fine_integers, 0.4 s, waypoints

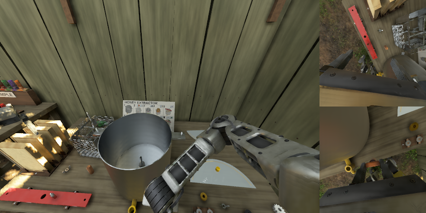R 265 -92 146, 18 -11 -98, -50 -87 1, 39. L 558 386 369, 0 0 -100, 50 -87 0, 110. Base. Head -20 32. Camera 124 -31 686, 79 -29 -53, -35 -94 0
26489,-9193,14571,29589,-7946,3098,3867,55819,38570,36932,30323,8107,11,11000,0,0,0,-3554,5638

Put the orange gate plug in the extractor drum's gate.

30641,3141,14569,29936,-6441,3887,2883,55821,38571,36915,30318,8104,5,11000,-17,0,-3,-3554,5638
